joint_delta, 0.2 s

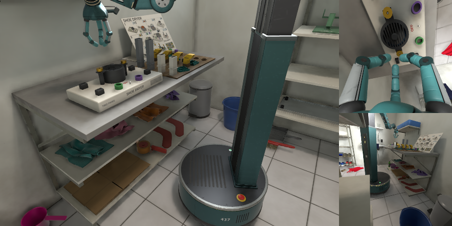R joints -17 44 70 -43 -109 -102, 593 82 1022, 2 0 -100, -23 97 -1, 22, tips 0 -21 150, 17 10 149, -16 9 149. Torso joints 770. Base. Camera 204 947 1199, 10 -86 -50, -99 -10 -2

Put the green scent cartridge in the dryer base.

R557446626478470434515t500494503i507504503m492505503 B500500500
